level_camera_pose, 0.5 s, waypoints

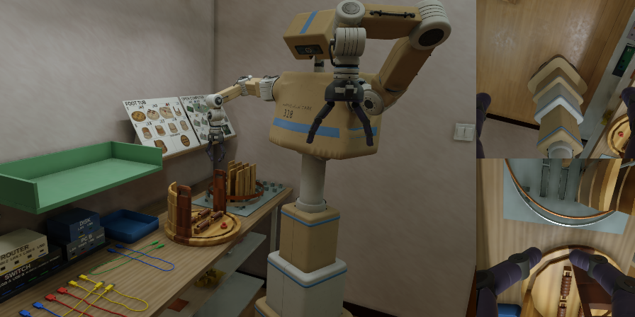R -109 442 1799, 2 100 2, 92 -1 -40, 27, tips 0 -22 146, 0 21 146. L 261 155 868, 0 100 0, -99 0 12, 126, tips 0 75 146, 0 -74 147. Base. Camera 716, 1 24 97, 100 -2 0
R473610700502600502592499460027t500500500i500500500 L565539467500600500401500512126t500500500i500500500 B500500500

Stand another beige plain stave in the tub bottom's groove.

R493617730500600500588500452026
